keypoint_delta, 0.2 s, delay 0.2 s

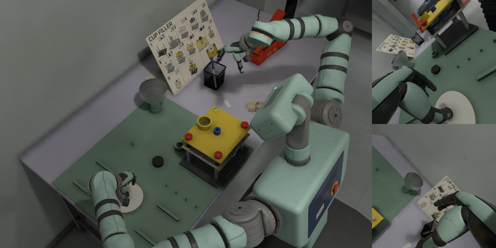R 151 897 1003, 0 100 0, -78 0 62, 81, tips 13 -10 103, 18 89 104, 3 90 105. L -210 1118 617, 1 100 0, -40 0 -92, 27, tips 13 -12 104, 13 -66 105, 5 -37 62. Base. Camera 1993, -1 78 63, 100 1 0

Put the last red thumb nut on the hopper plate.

R500500500 L422550474511500501487500499t500500500i500500500m500500500 B500500500
